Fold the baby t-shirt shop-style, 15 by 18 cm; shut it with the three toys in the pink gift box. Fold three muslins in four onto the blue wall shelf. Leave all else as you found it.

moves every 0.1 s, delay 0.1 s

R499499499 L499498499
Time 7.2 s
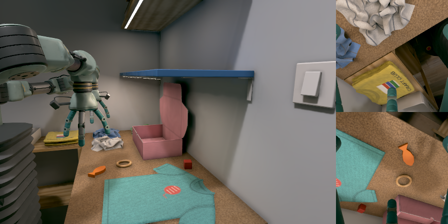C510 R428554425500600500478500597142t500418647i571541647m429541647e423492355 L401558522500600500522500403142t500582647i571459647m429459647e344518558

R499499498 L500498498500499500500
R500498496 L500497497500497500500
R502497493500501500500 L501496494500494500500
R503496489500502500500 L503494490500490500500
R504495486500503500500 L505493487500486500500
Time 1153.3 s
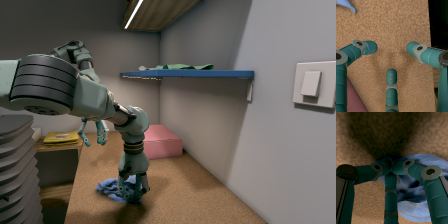C510 R474596401500600501421500561002t500490642i508503642m492502643e445507343 L427569453510599488416502445048t500532646i528484647m472484647e387475511

hold
Ri479489486
R497503500
Rt500514492i479489485
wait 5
R498501500
R497497500
R496491500m522490484
R495484501i479489485
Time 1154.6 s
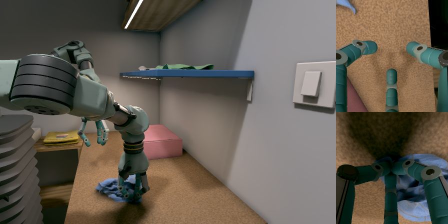C510 R474596401500600501421499561001t500491642i507503642m492501643e445507343 L428569453510599488416502445048t500532646i528484647m472484647e387475511

R493477501i478488484
R490474501501499499500t500513493 L497498501
R486474501501499498500 L496497502
R484475502502498498500t500514492 L495497503
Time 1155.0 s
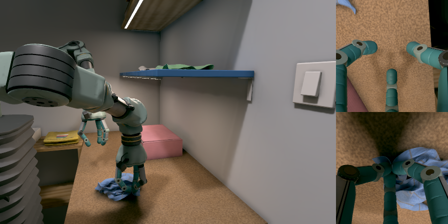C510 R471589401500600501421499561000t500491642i508504643m494499642e444502341 L427569454510599488416502445048t500532646i528484647m472484647e387475511

R482476502503498497500 L495497503
R482476502503497496500 L494497504
R482476501503497496500 L494497504
R483475502503497497500 L494497503
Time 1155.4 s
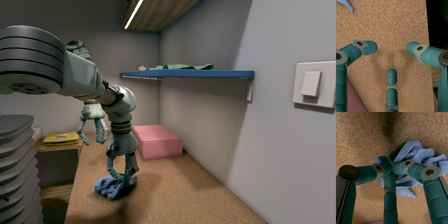C510 R465580402504600504419501559000t500491643i507504643m494500642e442496336 L426568455510599488416502445048t500532646i528484647m472484647e386474512

R485474502503498497500 L495498503
R486474502503498498500m520492485 L496498503
R487474501502498498500 L496498503
R486474501502498498500 L496497502
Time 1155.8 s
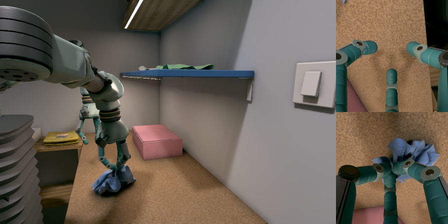C510 R459569403508599509417502556000t500491643i507504643m494500642e440490331 L424567456510599488416502445048t500532646i528484647m472484647e384474514

R487473502502499497500 L496497502
R488473502503499497500 L495497502
R488473502503499498500e494485495 L495498503
R488472502502498498500 L496498503
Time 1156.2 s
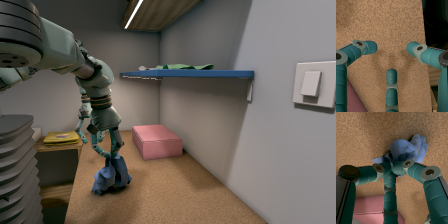C510 R456561403512599512416503555000t500491643i508504643m494500642e438486329 L423567457510599488416502445048t500532646i528484647m472484647e383473515

R489472502502498498500 L496498502
R490473502502498498500 L496498502
R491473501502499498500 L496499502
R492472501502499498500 L496499502
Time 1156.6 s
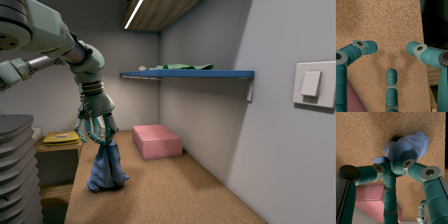C510 R452551404514598515415504553000t500491643i508504643m494500642e435480326 L422566458510599488416502445048t500532646i528484647m472484647e382473516

R493472501502498498500 L496499502
R494472501502498497500 L496499502
R494472501502498497500 L496499502
R495472501502499497500 L496499502
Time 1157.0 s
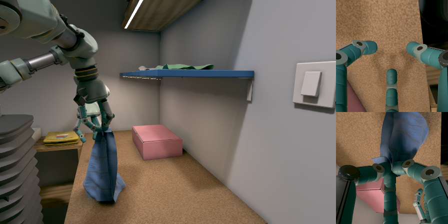C510 R450540405517597518414505551000t500491643i507504643m494500642e432475324 L421566459510599488416502445048t500532646i528484647m472484647e381473516

R495472502502499498500 L497498502
R495471502502499498500 L497499502
R495471501502499497500 L497499502
R495471501502499497500e491486499 L496499502
